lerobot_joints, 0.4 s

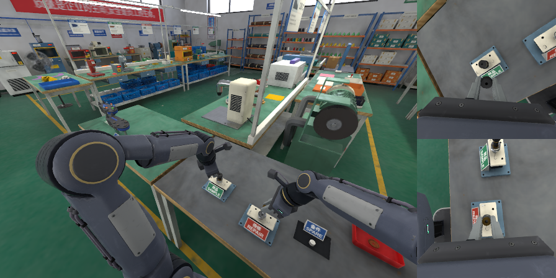R joints -28 37 4 94 2 47 120, 438 81 123, 0 42 -91, 100 0 0, 18. L joints 7 1 -2 112 -23 43 142, 432 324 165, 37 2 -93, -58 -77 -25, 24. Torso joints 434. Base. Camera 42 55 666, 66 50 -57, 61 -79 0
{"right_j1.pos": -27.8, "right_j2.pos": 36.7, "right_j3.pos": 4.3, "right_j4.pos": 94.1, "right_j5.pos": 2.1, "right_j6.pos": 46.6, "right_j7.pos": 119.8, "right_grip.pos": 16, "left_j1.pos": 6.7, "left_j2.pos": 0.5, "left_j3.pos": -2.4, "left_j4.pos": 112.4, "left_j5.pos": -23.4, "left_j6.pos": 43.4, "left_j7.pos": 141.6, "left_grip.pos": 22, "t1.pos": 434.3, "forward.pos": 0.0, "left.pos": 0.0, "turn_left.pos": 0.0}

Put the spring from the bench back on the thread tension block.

{"right_j1.pos": -27.5, "right_j2.pos": 37.6, "right_j3.pos": 4.3, "right_j4.pos": 94.8, "right_j5.pos": 2.2, "right_j6.pos": 45.0, "right_j7.pos": 119.4, "right_grip.pos": 11, "left_j1.pos": 6.7, "left_j2.pos": 0.5, "left_j3.pos": -2.4, "left_j4.pos": 112.4, "left_j5.pos": -23.4, "left_j6.pos": 43.4, "left_j7.pos": 141.6, "left_grip.pos": 15, "t1.pos": 434.3, "forward.pos": -0.2, "left.pos": -0.2, "turn_left.pos": 0.0}
